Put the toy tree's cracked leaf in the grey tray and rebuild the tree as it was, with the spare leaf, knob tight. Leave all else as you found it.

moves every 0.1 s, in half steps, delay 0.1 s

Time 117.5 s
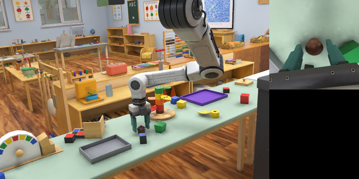C516 R498636544500600500591500541058e576559523

R515402530511510505500e531466507
R525412552519518508500e540466499
R532426566524522507500e539472493
R531438571527524507500
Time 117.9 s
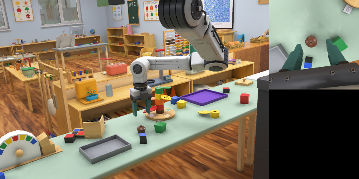C516 R501617550497600508594500534058e583552524

R534448573527526507500
R536454571527526507500
R536456571528524505500
R537456572529524503500
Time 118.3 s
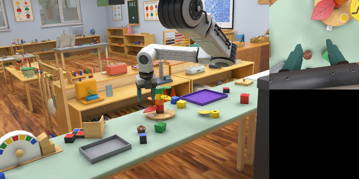C516 R507606565495596527599500517058e589548522

R537456572530524502500
R538456571529524501500
R540458569530526499500
R538460568528526498500
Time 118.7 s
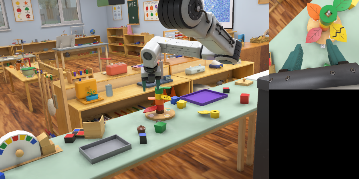C516 R515597580500588547600500499058e592545521

R536464564529524496500
R535470561528524495500
R531482553528524495500
R525496542526522494500e487496515
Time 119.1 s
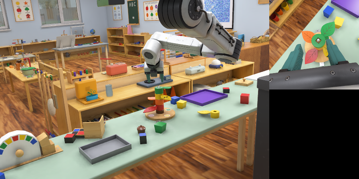C516 R523589593512577563598500481058e592544522

R516510523519518494500e490478525
R509516511513512495500e492466529
R503514502e495478518
R500506500e497490508
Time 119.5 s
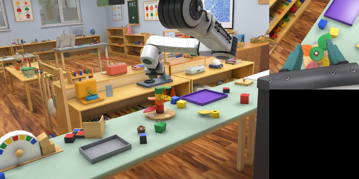C516 R527590600524566571595500469058e590541526

hold
hold
hold
R500516500e498494506
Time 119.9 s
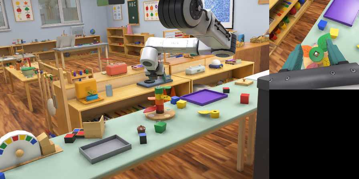C516 R527591600524566571595500468058e590539527

R498534499e494488513
R498544499e490484518
R498542499e489480519
R503538500e490482518
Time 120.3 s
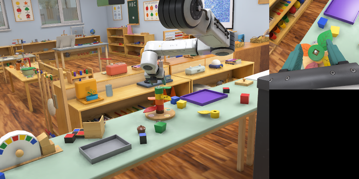C516 R527597600524566571595500468058e589537529

R500532500e489486516
R500520500e493492510
hold
hold
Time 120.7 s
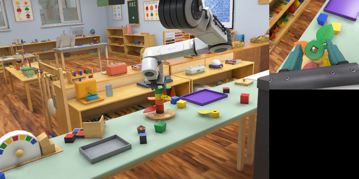C516 R527604600524566571595500468058e587535532

R500498500500500500460
R500498500500500500460
R500498500500500500460
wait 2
R501500498500500500460
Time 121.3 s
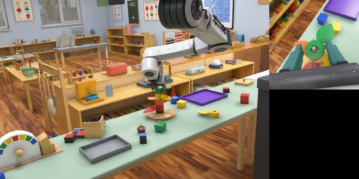C516 R527604600524566571595500468052e587534533

R501500498500500500460
R500500500500500500490
R500500500500500500490
R500500500500500500490
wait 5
R500476500e497464518
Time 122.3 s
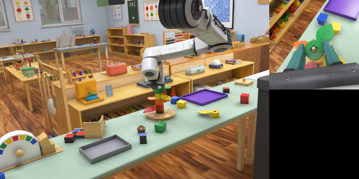C516 R527604600524566571595500468044e587534532

R498450499e500442524
R492426497500494500500e510434517
R483424493500486500500
R472446491500476500500
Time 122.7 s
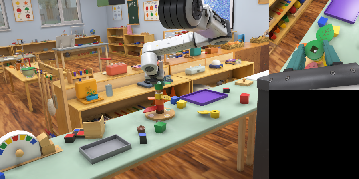C516 R526595599523566572595500470044e588525536

R462482488500466500500
R457506485500462500500
R455516483500460500500
R455520483500460500500
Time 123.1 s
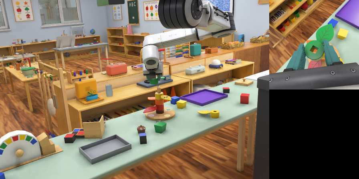C516 R519589597507566575600500491044e591519535

R454524482500462500500
R451524480500462500500e506508495
R447526478499460502500e502508497
R442530474499460502500e491504506
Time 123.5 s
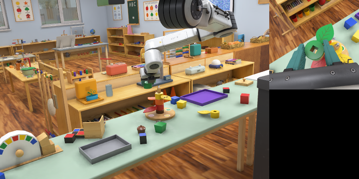C516 R509594593486566574598499519044e592520534

R435534471500462500500e480504515
R424542466500466500500e467522519
R416550463500470500500e470566501
R420560464500476500500e481624465
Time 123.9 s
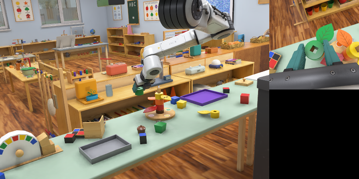C516 R496601588467566568590500544044e588522537

R430564468502482501500e486664426
R445574474502484501500e483660410
R459584481500484500500e475622424
R478578490500486500500e479570453
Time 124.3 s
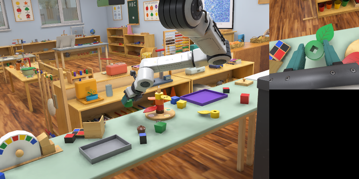C516 R481615581457566562582500557044e584550525

R490560493500490500500
R498532496
R500512500499498502500
hold
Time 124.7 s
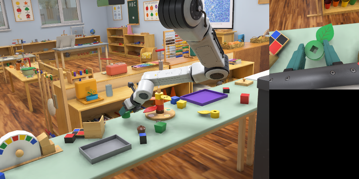C516 R477628579453566559577500563044e580560519

R501498498500500500500
hold
hold
R500512500e496512488
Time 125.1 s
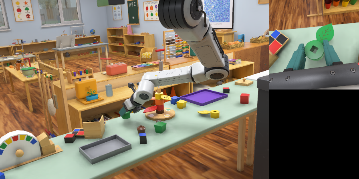C516 R477628579452566558577500563044e580560519

R500526500e493526478
R500530500e491530474
R500528500e490526476
R500526500e490522479
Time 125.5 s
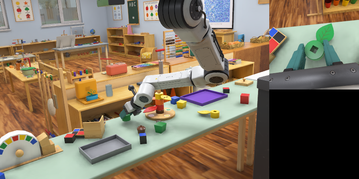C516 R477632579452566558577500563044e579564516

R501524498e493518483
R503514500e497510490
Re498504496
hold
